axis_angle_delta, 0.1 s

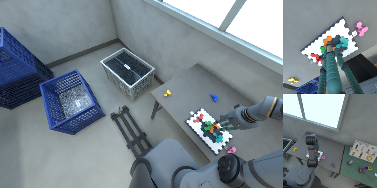R 457 42 865, 1 0 -100, 7 -100 0, 32. Base. Camera -20 223 1504, 30 40 -86, 80 -60 0

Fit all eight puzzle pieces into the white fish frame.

position: -1.0 -4.4 0.8; rotation: 0.19 0.25 0.95 1.6; gripper: 3.2
base: 0.0 0.0 0.0
